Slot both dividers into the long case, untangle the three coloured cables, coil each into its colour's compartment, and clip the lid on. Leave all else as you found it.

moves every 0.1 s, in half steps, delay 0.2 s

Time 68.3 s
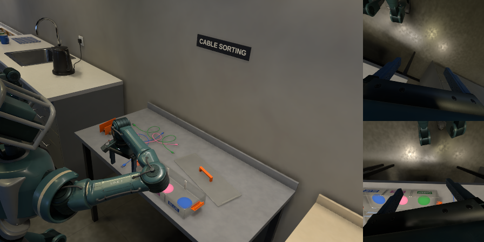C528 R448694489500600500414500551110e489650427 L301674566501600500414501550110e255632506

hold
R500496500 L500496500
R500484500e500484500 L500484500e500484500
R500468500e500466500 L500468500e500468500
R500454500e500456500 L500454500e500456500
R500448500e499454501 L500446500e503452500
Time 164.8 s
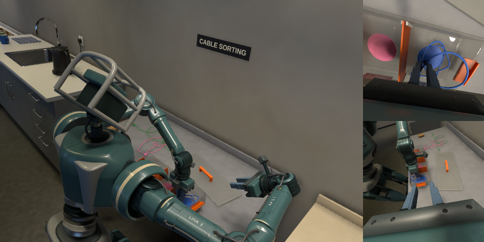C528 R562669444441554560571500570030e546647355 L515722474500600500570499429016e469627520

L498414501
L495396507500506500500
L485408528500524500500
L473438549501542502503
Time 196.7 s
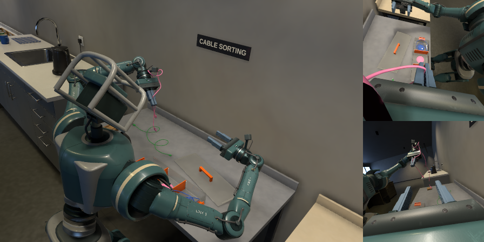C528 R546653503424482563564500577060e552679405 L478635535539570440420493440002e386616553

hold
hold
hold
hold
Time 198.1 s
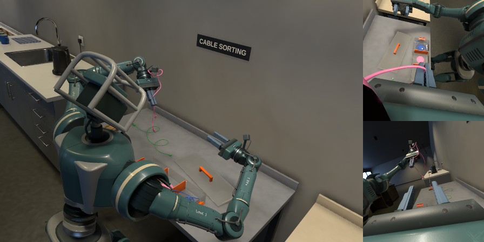C528 R543654505426481564563512577040e552680404 L478635535539570440420493440002e386616553

R451528544446500548500e503492500
R451528544446500548500
R449528545446500548500
R449528545447498549500
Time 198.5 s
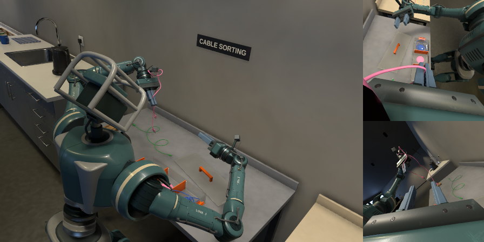C528 R533659514431483571552557564040e552680404 L478635535539570440420493440002e386616553

R449528545447500549500
R449528542449500551500
R449526542450500552500
R449528542450500552500
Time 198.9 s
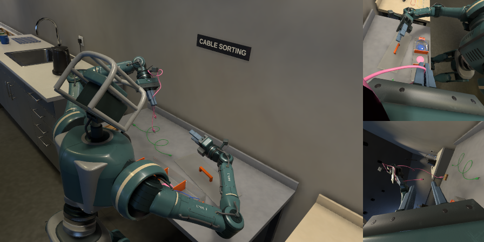C528 R523665523436488576525591535040e553678407 L478635535539570440420493440002e386616553

R449528542450502552500
R451528544453502553500
R452526543454502554500
R451528544452504555500
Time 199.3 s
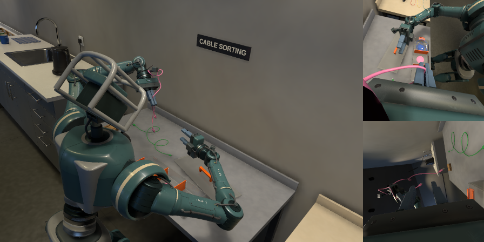C528 R512671533440493580487599499040e553675414 L478635535539570440420493440002e386616553

R449528542454506554500
R449528542455506556500
R451528541455506556500
R449528542457506557500
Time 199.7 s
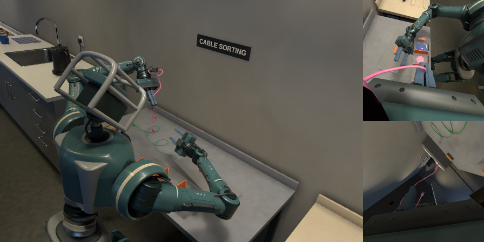C528 R501677542444497583449580468040e551674424 L478635535539570440420493440002e386616553

R449528542457506557500
R449528542458506556500
R454524538461506551500
R462520529468506540500
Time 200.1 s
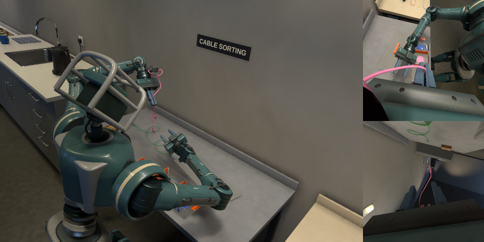C528 R490683551448502585422539451040e546674435 L478635535539570440420493440002e386616553

R477512519478504526500
R489506509
R497502503497500503500
hold
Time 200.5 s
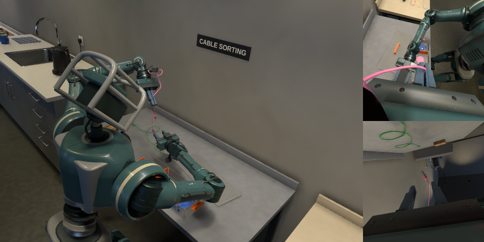C528 R482687557450507586414502450040e541674442 L478635535539570440420493440002e386616553

hold
hold
R489502515500500500488
R477504532
